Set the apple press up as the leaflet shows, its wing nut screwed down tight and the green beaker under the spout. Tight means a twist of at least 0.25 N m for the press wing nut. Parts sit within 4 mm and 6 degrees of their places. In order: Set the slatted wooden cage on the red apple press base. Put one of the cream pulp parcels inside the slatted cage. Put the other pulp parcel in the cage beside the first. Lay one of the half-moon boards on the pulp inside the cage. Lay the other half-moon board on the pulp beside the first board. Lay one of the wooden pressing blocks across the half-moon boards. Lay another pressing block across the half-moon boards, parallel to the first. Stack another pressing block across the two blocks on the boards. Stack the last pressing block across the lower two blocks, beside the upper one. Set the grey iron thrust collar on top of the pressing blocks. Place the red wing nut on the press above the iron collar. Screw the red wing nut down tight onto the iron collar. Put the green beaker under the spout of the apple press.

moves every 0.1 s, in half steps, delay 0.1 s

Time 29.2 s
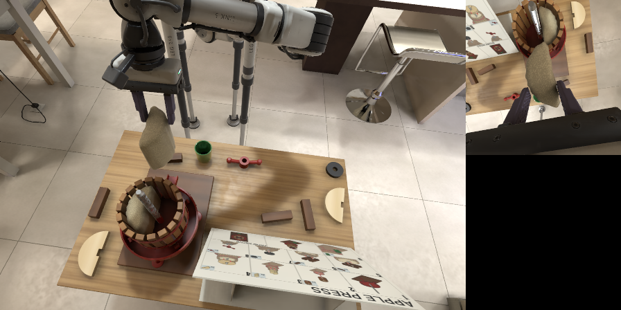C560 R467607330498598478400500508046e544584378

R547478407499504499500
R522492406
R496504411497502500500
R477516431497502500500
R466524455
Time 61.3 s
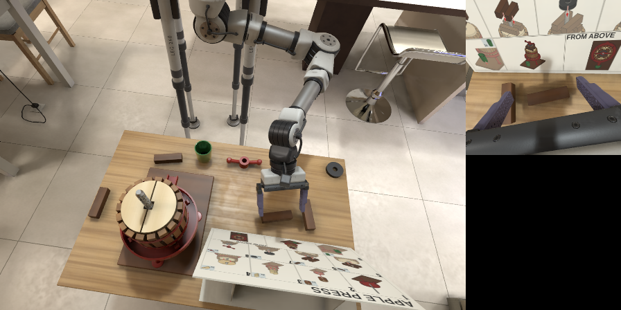C560 R544675304509578438401500486110e576629423

hold
hold
R500524500499498501500
R500548500
R500558500499498501500
R499556501
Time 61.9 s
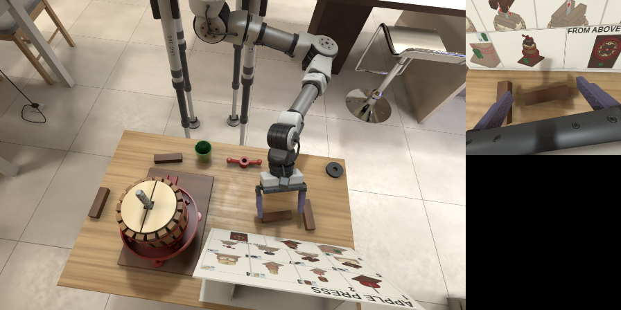C560 R544680304509578438401500485110e575632424

R500546500
R500532500
R500516500
hold
R500500500
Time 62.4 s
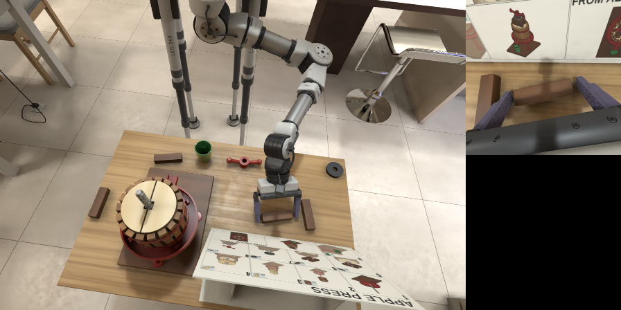C560 R543691304509577437401500485110e574639424

R500500500500500500460
R500500500500500500460
R500500500500500500460
hold
R500500500500500500460
R500500500500500500490
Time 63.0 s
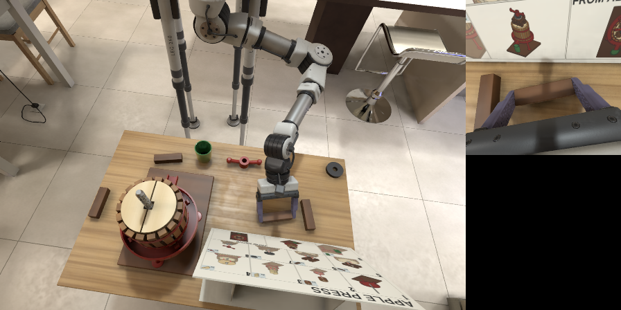C560 R543691304509577437401500485093e574639424

R500496500500500500490
R500476500500500500490
R500452500
R497426500e510450496
R496406496500502500500e510440493
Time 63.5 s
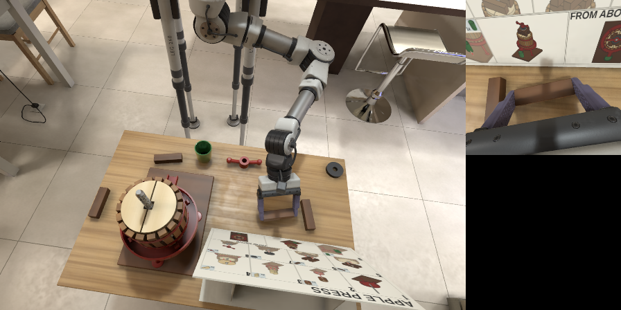C560 R543684304509577437401499485093e574636424

R490398493501504499500
R486396488501506499500
R481396482500506500500
R478398479500506500500
R468400475500506500500
